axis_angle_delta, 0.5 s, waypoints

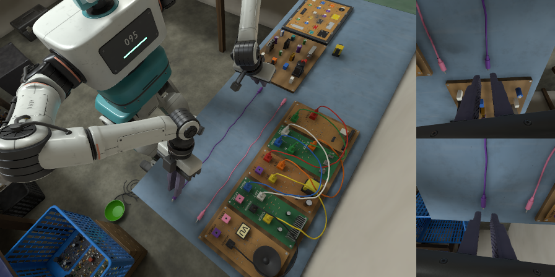R 442 -249 71, 1 -47 -88, 99 -9 6, 18. L 454 265 72, 3 47 -88, -100 -5 -6, 18. Base. Camera 681 -287 745, -34 32 -89, 81 58 -10

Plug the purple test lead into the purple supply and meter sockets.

right position: -0.5 -0.4 -5.4; rotation: -0.80 0.40 0.45 8.5
left position: -0.4 0.6 -5.6; rotation: 0.81 0.39 -0.44 8.5; gripper: 1.9
base: 0.0 0.0 0.0
